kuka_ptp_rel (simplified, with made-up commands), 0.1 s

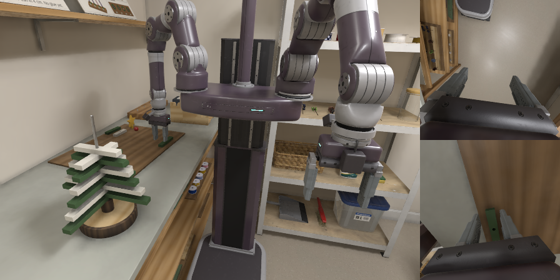R joints 126 21 74 84 15 1 45, -86 -392 59, 0 0 -100, -11 -99 0, 44. L joints 7 37 15 88 0 40 -7, 498 246 240, 0 0 -100, 0 100 0, 94. Torso joints 878. Base. Camera 953 82 531, -90 -19 -39, -22 98 2

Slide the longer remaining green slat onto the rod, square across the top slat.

R: PTP_REL {A1 -0.11, A2 1.28, A3 1.64, A4 -2.90, A5 0.35, A6 -0.02, A7 -0.24}
